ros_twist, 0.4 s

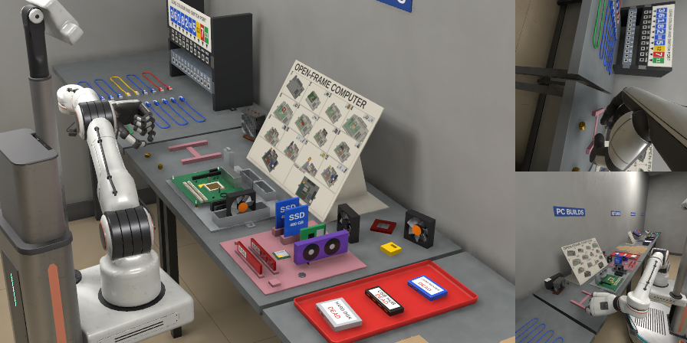R 424 607 852, 45 -67 -60, 83 55 1, 10, tips 24 44 155, 25 90 157, 9 61 105, -14 57 93, -30 55 85. Base. Camera -633 -1629 1888, 50 76 -42, 83 -55 0

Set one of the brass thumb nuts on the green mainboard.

twist: {linear: {x: -0.005, y: 0.011, z: -0.053}, angular: {x: -0.03, y: -0.01, z: 0.00}}
gripper: {position: 0.011}
thumb: {thumb_x: 0.000, thumb_y: 0.000, thumb_z: 0.000}
index: {index_x: 0.000, index_y: 0.000, index_z: 0.000}
middle: {middle_x: 0.000, middle_y: 0.000, middle_z: 0.000}
ring: {ring_x: 0.000, ring_y: 0.000, ring_z: 0.000}
little: {little_x: 0.000, little_y: 0.000, little_z: 0.000}
cmd_vel: {linear: {x: 0.000, y: 0.000}, angular: {z: 0.000}}
